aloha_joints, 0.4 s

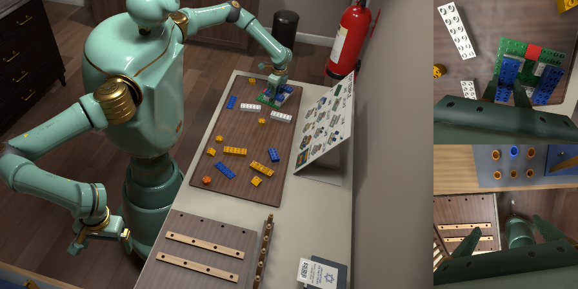R joints 106 131 -95 124 -134 118 -147, 158 -562 225, 0 0 -100, -99 -17 0, 110. L joints 88 63 -111 82 110 -73 21, 466 455 64, 0 1 -100, 32 95 1, 31. Torso joints 362. Base. Camera 546 -927 1091, -18 68 -72, 96 28 2
[1.532, 1.107, -1.935, 1.430, 1.922, -1.273, 0.359, 0.28, 1.854, 2.290, -1.663, 2.156, -2.338, 2.056, -2.568, 1.00, 0.362, 0.000, 0.000, 0.000]

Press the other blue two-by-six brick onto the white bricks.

[1.510, 1.103, -1.933, 1.418, 1.907, -1.243, 0.339, 0.00, 1.854, 2.289, -1.662, 2.157, -2.338, 2.056, -2.567, 1.00, 0.362, 0.000, 0.000, 0.000]
